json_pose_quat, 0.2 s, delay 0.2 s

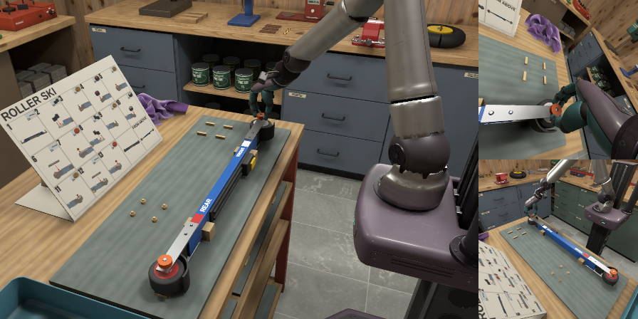R 486 -316 91, 0 0 -100, 87 -48 -1, 20, tips 14 29 124, 24 63 125, 6 64 125, -10 42 56, -22 41 51. Base. Camera 176 784 676, 27 -79 -55, -94 -33 1
{"arm": {"position": [0.486, -0.316, 0.091], "rotation": [0.003, -0.862, -0.508, 0.001], "gripper": 0.020, "thumb": [0.014, 0.029, 0.124], "index": [0.024, 0.063, 0.125], "middle": [0.006, 0.064, 0.125], "ring": [-0.010, 0.042, 0.056], "little": [-0.022, 0.041, 0.051]}, "base": [0.000, 0.000, 0.000]}

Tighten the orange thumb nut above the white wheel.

{"arm": {"rotation": [0.000, -0.958, -0.286, 0.002], "gripper": 0.005, "thumb": [0.017, 0.042, 0.120], "index": [0.023, 0.058, 0.123], "middle": [0.006, 0.058, 0.123], "ring": [-0.010, 0.041, 0.056], "little": [-0.021, 0.041, 0.051]}}
